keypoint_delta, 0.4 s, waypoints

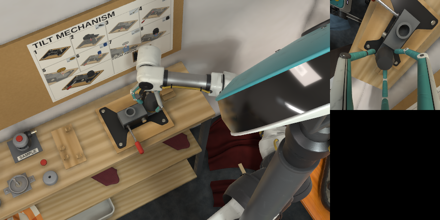R -53 1538 830, 0 100 0, -51 0 86, 67, tips 0 -40 200, 34 20 199, -35 20 199. Base. Camera 1610, 0 89 46, 100 0 0

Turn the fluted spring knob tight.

R501500501545500570450500426t500500500i501500500m499500500 B500500500
